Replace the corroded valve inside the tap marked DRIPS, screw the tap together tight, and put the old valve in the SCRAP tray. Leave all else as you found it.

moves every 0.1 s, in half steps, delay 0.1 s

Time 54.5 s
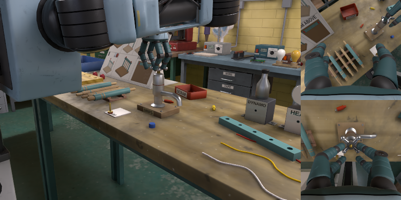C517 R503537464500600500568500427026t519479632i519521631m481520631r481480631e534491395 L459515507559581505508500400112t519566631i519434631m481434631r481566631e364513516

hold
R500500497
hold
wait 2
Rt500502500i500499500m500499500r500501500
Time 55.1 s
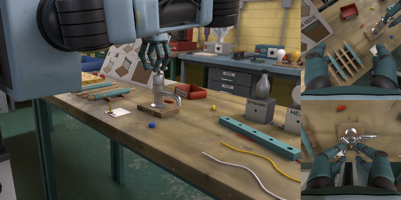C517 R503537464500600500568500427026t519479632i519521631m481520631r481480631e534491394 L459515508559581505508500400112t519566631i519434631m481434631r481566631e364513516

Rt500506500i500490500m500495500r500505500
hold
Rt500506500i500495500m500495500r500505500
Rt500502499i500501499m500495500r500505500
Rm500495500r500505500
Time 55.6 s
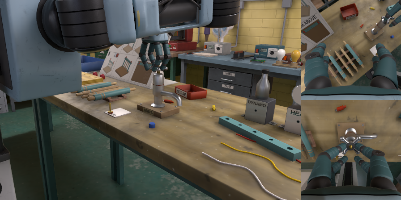C517 R503537464500600500568500426017t519484632i519516632m481516631r481484631e534491394 L459515508559581505508500400112t519566631i519434631m481434631r481566631e364513516

Rt500504498i500495498m500499499r500502499
Rt500507498i500488496m500494497r500506497
Rt500510497i500482494m500490495r500510495
Rt500511496i500481493m500488495r500512495
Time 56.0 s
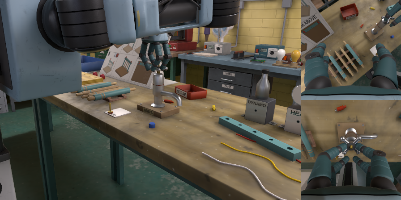C517 R503537464500600500568500427015t519485631i519516631m481511630r481489630e534491394 L459515508559581505508500400112t519566631i519434631m481434631r481566631e364513516

Rr500508496
R500494497m500494498
R499488496i500483494
R499478496
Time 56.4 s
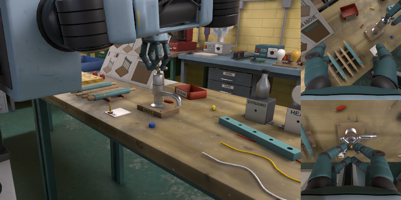C517 R503537464500600500568500427014t519485631i519516631m481506628r481494628e534491394 L459515508559581505508500400112t519566631i519434631m481434631r481566631e364513516

R499466496
R500464497
R500466497
R500476497
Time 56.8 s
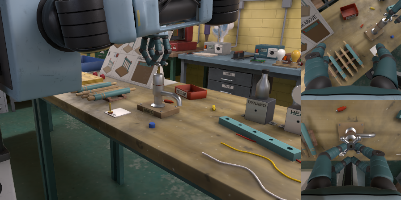C517 R503533464500600500568500427014t519485631i519516632m481506628r481494628e534489394 L459515508559581505508500400112t519566631i519434631m481434631r481566631e364513516

hold
hold
hold
hold
hold
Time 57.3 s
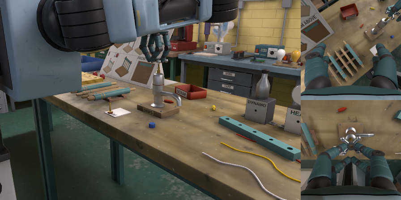C517 R503530464500600500568500427014t519485631i519516632m481506628r481494628e533488395 L459515508559581505508500400112t519566631i519434631m481434631r481566631e364513516

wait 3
R498488491
R492480484500494500500
R474478459500482500500
R454486432500466500500
R437500404500450500500
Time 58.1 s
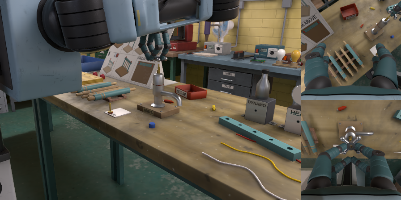C517 R502528462500600500570500428014t519485631i519516632m481506628r481494628e534487394 L459515508559581505508500400112t519566631i519434631m481434631r481566631e364513516

R427516389500442500500
R431546394498446501500e518520456
R443576412498454501500
R462604441498470501500
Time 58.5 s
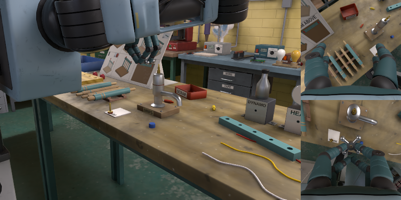C517 R492530447501600501587500450014t519485631i519516632m481506628r481494628e536489387 L459515507559581505508500400112t519566631i519434631m481434631r481566631e364513516

R478620467498482501500
R489628483
R495630491
R498626494i500482492
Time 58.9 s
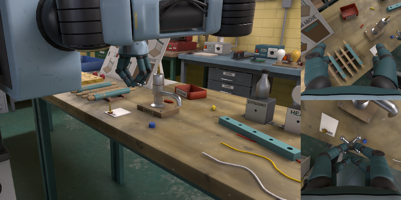C517 R487548440500600500593500462014t519485631i519516632m481506628r481494628e538497384 L459515508559581505508500400112t519566631i519434631m481434631r481566631e364512516

R498618494
R499600496
R499578496
R499554498
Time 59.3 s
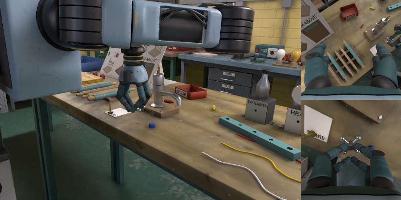C517 R487567440500600499593500463014t519485631i519515632m481506628r481494628e538506384 L459515508559581505508500400112t519566631i519434631m481434631r481566631e364512516

R499534498
R499518498
hold
hold
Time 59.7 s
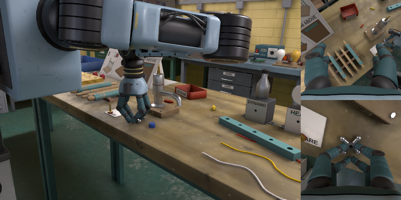C517 R487574440500600500593500463014t519485631i519515632m481506628r481494628e537510384 L459515508559581505508500400112t519566631i519434631m481434631r481566631e364512516

hold
Rt500505499i500491497m500497499r500503499
Rt500501500i500500501m500501500r500500501
Rt500498500i500502500m500502500r500498500
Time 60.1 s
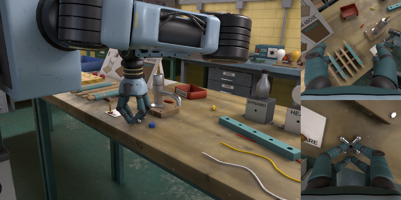C517 R487574440500600500593500463015t519485631i519516631m481506628r481493628e537510384 L459515508559581505508500400112t519566631i519434631m481434631r481566631e364512516

Rt500496500i500504500m500504500r500496500
Rt500495499i500506499m500509501r500492500
Rt500495499i500506499m500510502r500491502
Rt500495499m500509502r500491502
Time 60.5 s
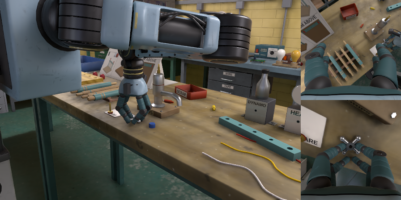C517 R487575440500600500593500463022t519480631i519519631m481512629r481488628e537510384 L459515508559581505508500400112t519566631i519434631m481434631r481566631e364512516

R500500497t500499500i500504500m500506502r500493502
Ri500500501m500504501
Rt500502501m500503501r500497501
Rt499500500i500499500m500501500r500500501
Rt500504499i500493498m500494498r500506498
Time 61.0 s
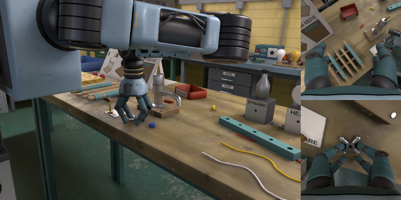C517 R487575440500600500593500463027t519479631i519522631m481520631r481480631e537510384 L459515508559581505508500400112t519566631i519434631m481434631r481566631e364512516

Rt500501500i500498500m500501500r500499500
Ri500499500
hold
R499494498t500492501i500508501m500508501r500492501
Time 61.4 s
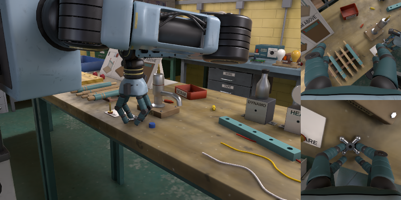C517 R487575440500600500593500463023t519480631i519519631m481519631r481481630e537510384 L459515508559581505508500400112t519566631i519434631m481434631r481566631e364512516

R499482498t500491500i500507500
R499458498
R500428497t500498500e504462499
R500400497t500501500r500499500e506444498
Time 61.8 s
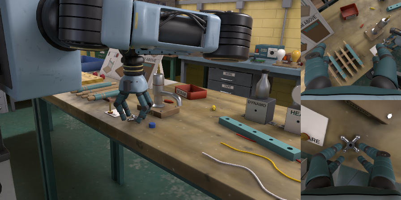C517 R487571440500600500593500463038t519472631i519526631m481526631r481474631e538509384 L459515508559581505508500400112t519566631i519434631m481434631r481566631e364512516

R500374497e503436500 Le501502502
R500358497
R500350500
R510354512498494501500
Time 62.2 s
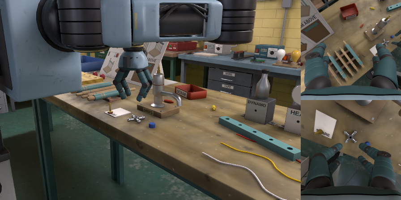C517 R487552440500600500593500462037t519473631i519526631m481526631r481474631e538500383 L459515508559581505508500400112t519566631i519434631m481434631r481566631e364513516

R526366535498486501500
R546394563500474500500
R567430590500466500500
R579468606500460500500
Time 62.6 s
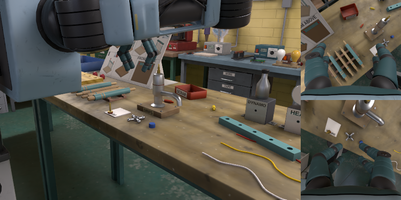C517 R491532446500600500595500470037t519473631i519526631m481526631r481474631e537491385 L459515507559581505508500400112t519566631i519434631m481434631r481566631e364513516

R586496613500456500500
R576526598502462499500
R556558571502472499500
R533580540
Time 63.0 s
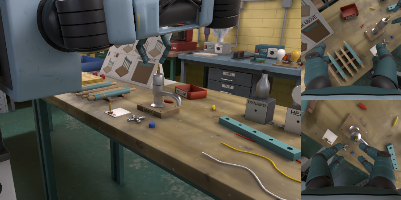C517 R504531463499600499600501491037t519473631i519527631m481526631r481474631e534491394 L459515508559581505508500400112t519566631i519434631m481434631r481566631e364513516

R517588517
R507576505503496497500
R502558499
R500536497e502512499
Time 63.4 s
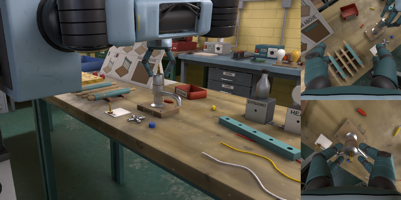C517 R507544467500600500600500496037t519473631i519527631m481526631r481474631e534497396 L459515508559581505508500400112t519566631i519434631m481434631r481566631e364512516

Re500500500
R500508497500500500500
hold
hold
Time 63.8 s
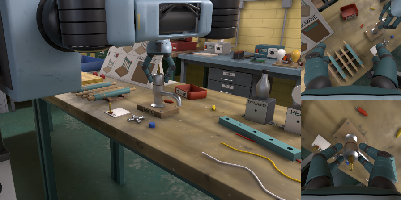C517 R507547467500600500600500497037t519473631i519527631m481526631r481474631e534498395 L459515508559581505508500400112t519566631i519434631m481434631r481566631e364512516

hold
Rt500512500i500489500m500488500r500512500
Ri500488500
Rt500512500i500488500m500487500r500512500
Rt500501499i500498499m500497499r500502499
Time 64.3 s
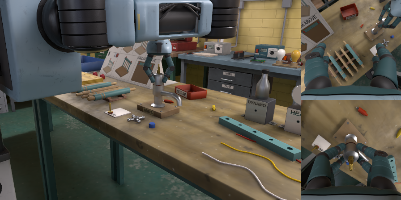C517 R507547467500600500600500497021t519482632i519519631m481518632r481482631e534498395 L459515508559581505508500400112t519566631i519434631m481434631r481566631e364513516

Rt500504497i500494497m500493496r500506497
Rt500507496i500488495m500488494r500511495
R499494498i500490496m500489495
R499482498t500505498i500493497m500492497r500507497
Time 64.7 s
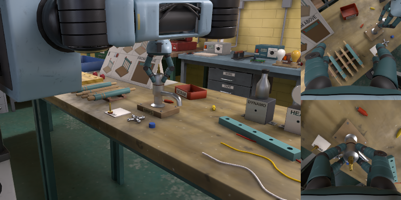C517 R507547467500600500600500497018t519483630i519517630m481516630r481484630e534498395 L459515508559581505508500400112t519566631i519434631m481434631r481566631e364513516

R499466498
R499448498i500493498
R500434497
R500422497
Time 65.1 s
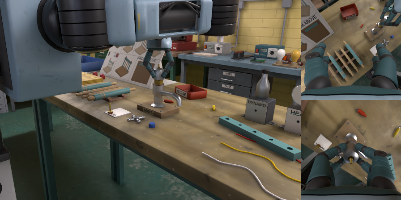C517 R507542467500600500600500497018t519483630i519518630m481516630r481484630e534496396 L459515508559581505508500400112t519566631i519434631m481434631r481566631e364513516

R500424497
R499438498
R500458497
hold
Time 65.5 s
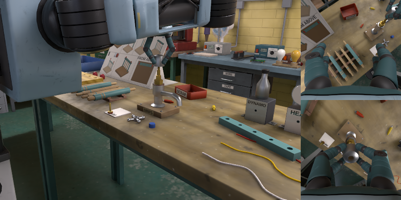C517 R507531467500600500600500497018t519483630i519518630m481516630r481484630e533491396 L459515508559581505508500400112t519566631i519434631m481434631r481566631e364513516

R500490497
hold
hold
R501488492
R502480480500502500500
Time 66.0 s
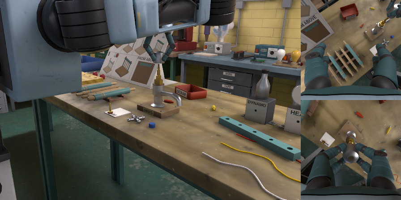C517 R507529467500600500600500497018t519483630i519518630m481516630r481484630e533490397 L459515508559581505508500400112t519566631i519434631m481434631r481566631e364513516

R509478448500508500500
R514486410500514500500
R522494373500520500500
R525500345500524500500i501491497m501491497r501508498
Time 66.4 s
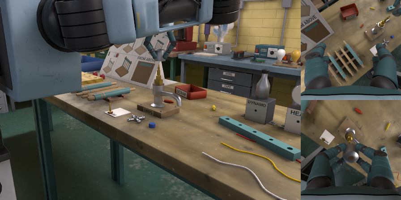C517 R508527462500600500600500494018t519483630i519518630m481516630r481484630e535489392 L459515508559581505508500400112t519566631i519434631m481434631r481566631e364513516

R528506332498526501500t499506498i501489496m501490496r501509497
R526514331498526501500t499507498i501488496m501488496r501511496
R523542346497524500500i501488496r501511496
R520572370497520500500i501489496m501489496r501511496
